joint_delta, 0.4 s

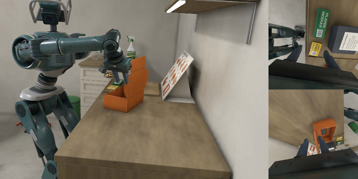R joints 102 34 -94 54 -54 87 -69, 597 -191 188, -1 53 -85, -100 -1 0, 34. L joints 125 69 -108 137 -71 91 -13, 299 244 137, 1 0 -100, 98 19 1, 73. Torso joints 367. Base. Camera 1063 -1116 449, -38 88 -28, 91 41 5

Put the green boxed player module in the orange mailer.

R499500500499500500499500 L498678466474417573369500 B500500500
